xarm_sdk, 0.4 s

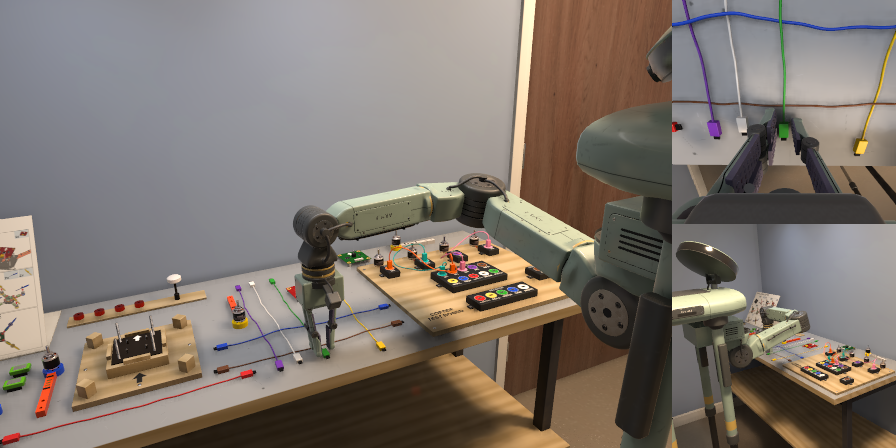R 590 370 25, 0 0 -100, 0 -100 0, 19. Base. Camera -172 634 539, 88 -35 -31, -38 -92 -5
arm.set_servo_cartesian([590.3, 370.2, 25.5, -179.9, 0.0, -0.1])
arm.set_gripper_position(136)
base.move(0.0, 0.0, 0.0)

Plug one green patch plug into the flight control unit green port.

arm.set_servo_cartesian([590.3, 370.0, 18.3, -179.9, 0.1, -0.2])
base.move(0.2, 0.2, 0.0)
